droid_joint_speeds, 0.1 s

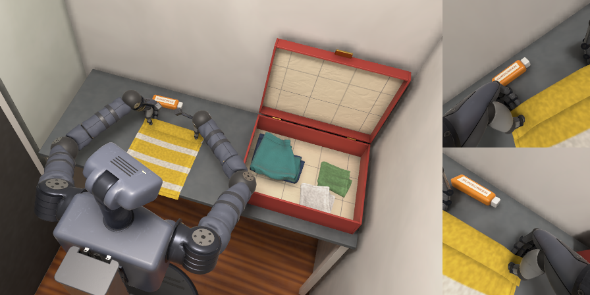R joints 68 11 -75 64 48 -67 56, 661 -9 19, -16 12 -98, 99 0 -16, 18, tips 14 30 125, 21 61 125, 4 64 125, -12 62 122, -28 63 109. L joints 53 30 -49 74 45 -71 34, 661 200 19, -15 -12 -98, -99 0 15, 20, tips 15 -29 125, 21 -65 125, 4 -63 125, -13 -63 122, -28 -65 109. Torso joints 654. Base. Camera -316 -332 1484, 54 12 -83, 31 -95 7

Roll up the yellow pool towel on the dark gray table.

[0.02, -0.05, 0.04, -0.11, 0.13, -0.07, -0.12, 1.00, 0.004, 0.032, -0.014, 0.000, -0.014, -0.005, 0.000, -0.014, -0.006, 0.000, 0.000, 0.000, 0.000, 0.000, 0.000, 0.02, -0.02, -0.01, -0.01, -0.02, -0.08, 0.05, 0.84, 0.000, 0.000, 0.000, 0.000, 0.000, 0.000, 0.000, 0.000, 0.000, 0.000, 0.025, 0.000, -0.001, 0.016, 0.000, 0.000, 0.000, 0.000, 0.00]
